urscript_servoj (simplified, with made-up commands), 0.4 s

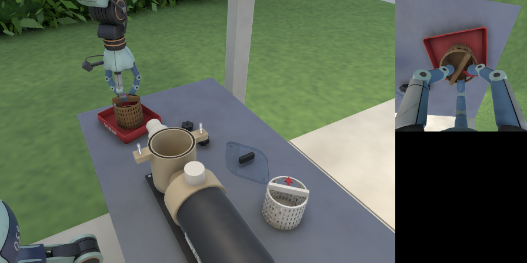R joints -37 30 100 -10 42 -24, 382 307 778, -1 0 -100, 38 92 -1, 31, tips 0 -24 146, 20 12 146, -20 11 147. Torso joints 152. Base. Camera 242 -492 1248, 34 70 -63, 89 -45 -2
servoj([-0.6463, 0.5231, 1.7379, -0.1709, 0.7388, -0.4118])
rq_move(200)
set_thumb([0.000, -0.024, 0.146])
set_index([0.020, 0.012, 0.146])
set_middle([-0.020, 0.011, 0.147])
set_torso([0.152])
set_base([0.000, 0.000, 0.0000])

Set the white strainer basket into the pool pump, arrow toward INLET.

servoj([-0.5611, 0.4690, 1.6788, -0.1364, 0.8391, -0.4835])
set_thumb([0.000, -0.024, 0.147])
set_index([0.021, 0.012, 0.147])
set_base([0.000, 0.000, -0.0001])
